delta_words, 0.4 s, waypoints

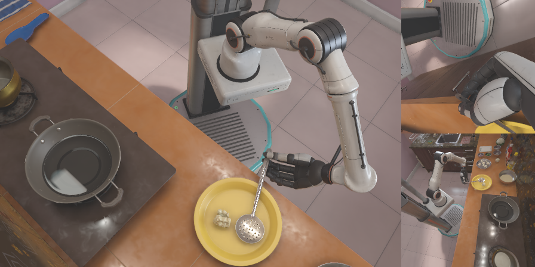R 303 1068 491, -95 7 30, 14 97 21, 3, tips 21 54 176, 29 78 178, 5 78 177, -18 78 171, -38 76 154. Camera 1122, 6 88 47, 100 -6 0

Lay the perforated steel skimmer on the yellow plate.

R right 7 down 1 near 2 open 40t500477500i501523500m500521501r500523501l500523501
